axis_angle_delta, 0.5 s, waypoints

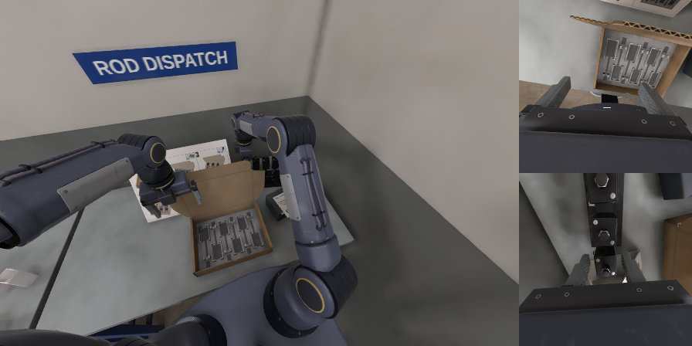R 611 -204 1005, 0 0 -100, -97 25 -1, 50. L 395 86 1126, 0 0 -100, 0 -100 0, 110. Base. Head -23 48. Camera 46 -31 1588, 61 -26 -75, -39 -92 0

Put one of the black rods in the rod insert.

right position: 0.0 0.0 0.0; rotation: 0.02 -0.07 -1.00 0.3; gripper: 0.0
left position: 0.0 -0.1 0.0
base: 0.0 -0.1 0.0
